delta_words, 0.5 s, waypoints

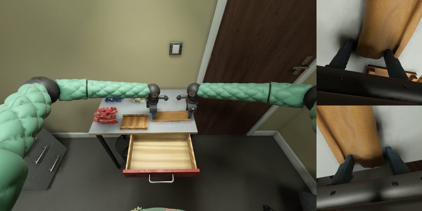R 214 705 597, 0 100 -1, -2 1 100, 64. L -31 704 589, 1 100 0, 0 0 -100, 64. Base. Head 0 46. Camera 1518, 0 72 69, 100 0 0

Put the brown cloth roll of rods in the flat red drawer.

R down 2 tipaway 0 close 19 L down 2 tipaway 0 close 19 B500501500 E504498
